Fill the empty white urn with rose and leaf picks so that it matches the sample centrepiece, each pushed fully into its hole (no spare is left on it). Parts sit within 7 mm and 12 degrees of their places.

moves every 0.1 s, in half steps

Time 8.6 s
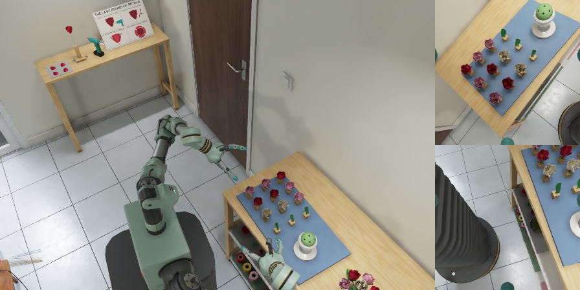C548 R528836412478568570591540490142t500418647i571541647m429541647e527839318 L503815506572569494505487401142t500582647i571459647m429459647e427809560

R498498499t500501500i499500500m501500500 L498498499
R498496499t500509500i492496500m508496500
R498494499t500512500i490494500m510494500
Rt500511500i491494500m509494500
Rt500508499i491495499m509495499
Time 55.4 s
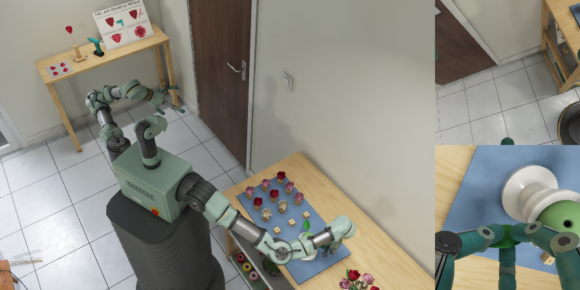C548 R601891450486598517452479585014t500485646i512507646m486508647e543839416 L431804594563569536560487421142t500582647i571459647m429459647e338798596

R494472527
R505486533t500497501
R513494535
R513498535t500499501
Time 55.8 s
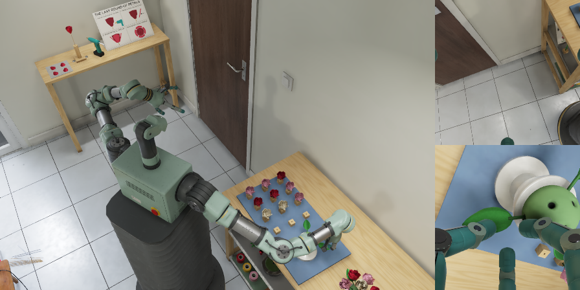C548 R601887454486598517452479585028t500478647i519511646m480511647e545837418 L431804594563569536560487421142t500582647i571459647m429459647e338798596

R512498530i501500500
R506498523
hold
hold
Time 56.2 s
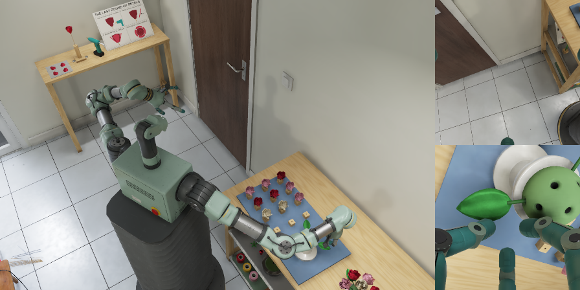C548 R603888458486598517452479585029t500477647i520511646m480511647e547837421 L432804594563569536560487421142t500582647i571459647m429459647e338798596

hold
hold
hold
R501490504t500506500i496498500m504498500
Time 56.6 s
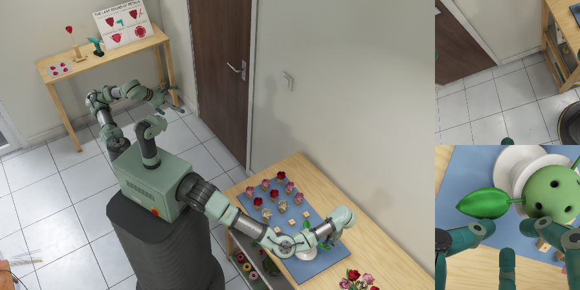C548 R603888459486598517452479585029t500477647i520511646m480511647e547837422 L431804594563569536560487421142t500582647i571459647m429459647e338798596

R506482510498500499500
R512466518t500506500i496498500m504498500
R519454522496496499500t500506500i496498500m505498500
R530448504494486498500t500506500i496498500m504498500
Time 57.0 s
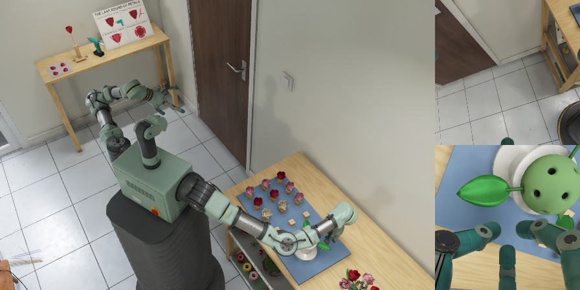C548 R605884461486598516452479585018t500484647i516509647m484509647e549834424 L431804594563569536560487421142t500582647i571459647m429459647e338798596

R539450480488476499500t500506500i496498500m505497500
R542466454484466498500t500506500i496498500m505497500
R538486440482460499500t500506500i496497500m505497500
R531512436480456498500t500506500i496497500m505497500
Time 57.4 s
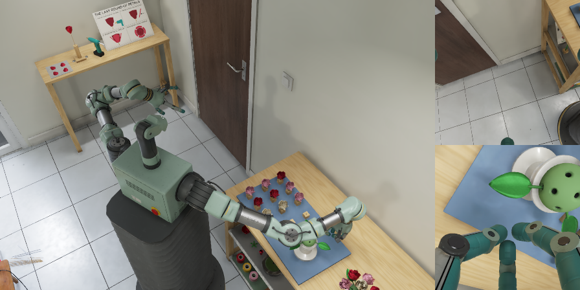C548 R612879456485599507439486578006t500492647i511507647m490506647e554829431 L431804594563569536560487421142t500582647i571459647m429459647e338798596

R522534438477454500500i495497500m505497500
R513550446475454499500i495498500m505497500
R509558455475456501500t500502499i495497500m505497499
R501558467477462502500t500504498i496498498m505497497
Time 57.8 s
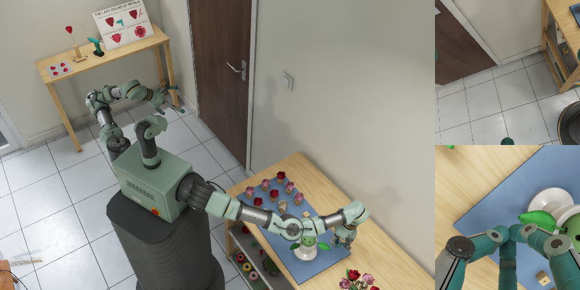C548 R615886447485598491422494562000t500494648i508505648m493505648e555829437 L431804594563569536560487421142t500582647i571459647m429459647e338798596

R499550475481470503500t500505497i495497497m506496496
R494540484485480502500
R493530490491488502500t500505497i495497496m506496496
R488518497494494500500
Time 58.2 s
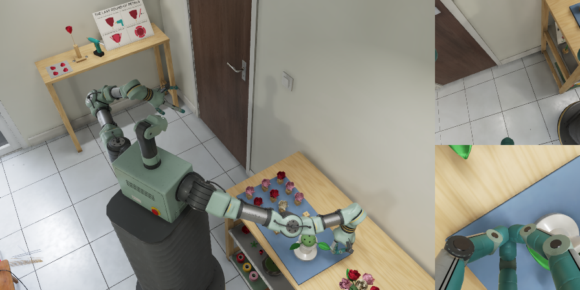C548 R616893443485597480415497552000t500494647i507504647m493504647e555831441 L431804594563569536560487421142t500582647i571459647m429459647e338798596

R485508502i495497497
R484500506
R482498505
R484496506m506497497
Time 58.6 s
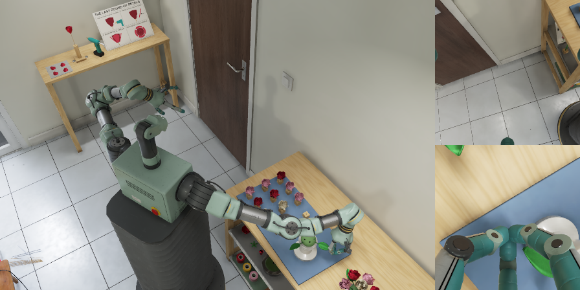C548 R614895444485597478414498551000t500494647i507504647m493504647e554833440 L431804594563569536560487421142t500582647i571459647m429459647e338798596

R484496506
R486496504m505497497
Rt500504497
R493496502
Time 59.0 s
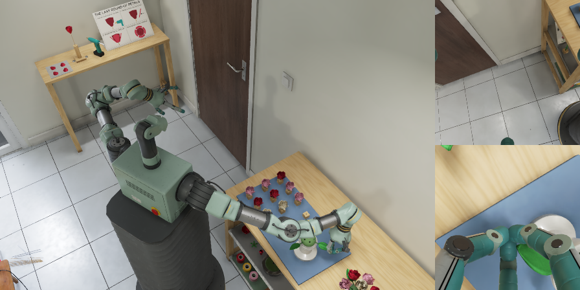C548 R612895445485597478414498551000t500494647i507505647m493505647e553834438 L431804594563569536560487421142t500582647i571459647m429459647e338798596

Rt500504498
Rt500504498
hold
hold
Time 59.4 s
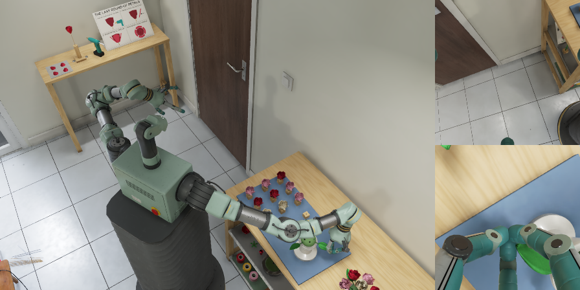C548 R612895445485597478414498551000t500494647i507504647m493505647e553834438 L431804594563569536560487421142t500582647i571459647m429459647e338798596

R504492495502500501500t500504498
R510488493
R514470494i495498497m505498497
R510452501502502501500
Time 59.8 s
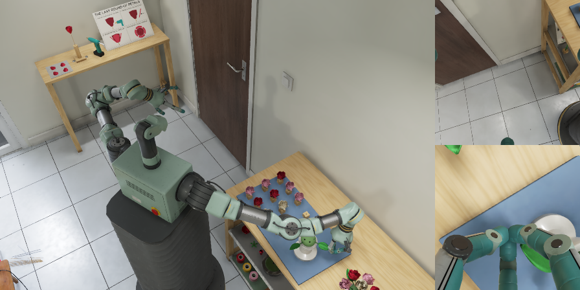C548 R614893444485597479414497551000t500494647i507504647m493505647e554833439 L431804594563569536560487421142t500582647i571459647m429459647e338798596

R488430520506508502500
R462414537510516503500t500503498i496498498m504498498
R440408552514524502500t500494500i503502500m497502500
R423410559518532503500t500483500i517510501m482510501e491452408
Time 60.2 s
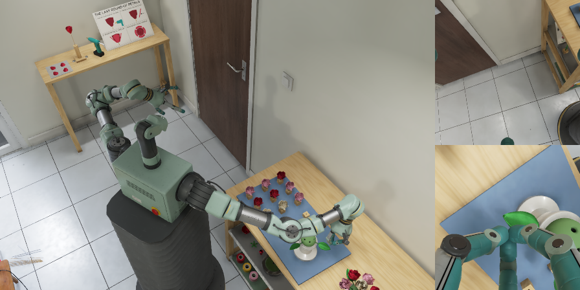C548 R610881450483598486419494558002t500491646i508505646m492506647e554830435 L432804594563569536560487421142t500582647i571459647m429459647e338798596

R409420566522538504500t500467500i525514500m475515500e488430395
R395430570525542507500t500474500i523513500m476514500
R385444576526544510500t500482499e478438409
R380454580526544510500t500494500e474464424
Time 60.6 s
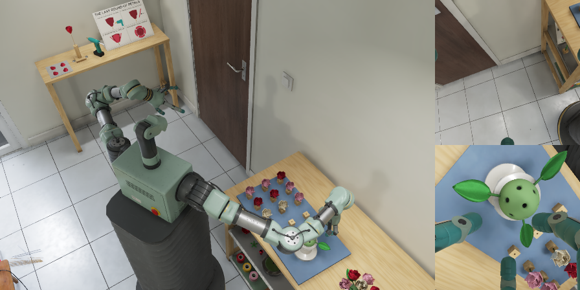C548 R595870461480598502433485573059t500462646i532519647m468520647e552820418 L431803594563569536560487421142t500582647i571459647m429459647e338798596

R379466582527544508500t500498500m498501500e470494437
R377476582527544508500e467522449
R378486580527546506500m500499500e459550455
R377498575527546506500t500501500e454570464
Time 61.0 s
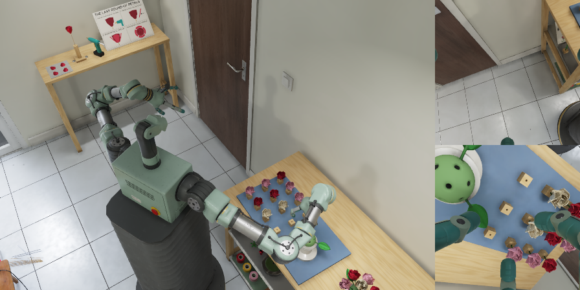C548 R577867475481596520452473584062t500461647i533520647m466520647e546821409 L431804594563569536560487421142t500582647i571459647m429459647e338798596

R379510574527546506500e449586473
R382522571528544504500e443596480
R387532570528544504500e438606491
R389542568529544502500e428614496
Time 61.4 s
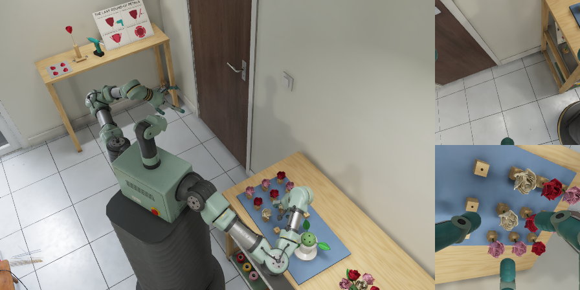C548 R559871487486592538474460588061t500461647i533520647m466520647e538835405 L431804594563569536560487421142t500582647i571459647m429459647e338798596

R394550568529544502500e417626508
R398558567529542502500e401634518
R405566565531542500500
R412570562531542500500
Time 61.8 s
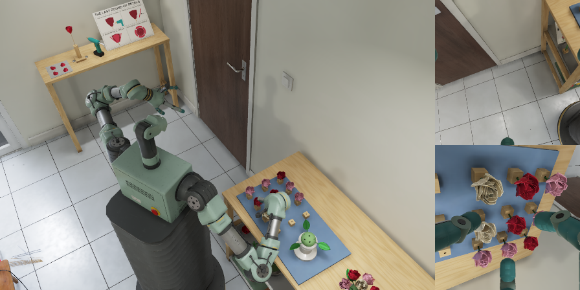C548 R544881498496584553494446584061t500461647i534520647m466520647e523856406 L431804594563569536560487421142t500582647i571459647m429459647e338798596

R421574561532540499500e331644554
R430576557532538499500e313634568
R445572553528534497500e317612575
R460564547523528498500e340582573
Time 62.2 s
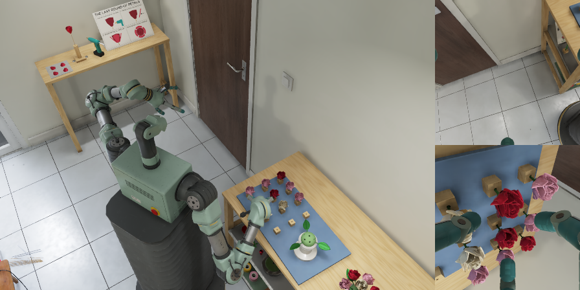C548 R534893507509575566510433574061t500461647i534520647m466520647e496877415 L431804594563569536560487421142t500582647i571459647m429459647e338798596

R475550537515518498500e386552559
R486536527509510498500
R495522517
hold
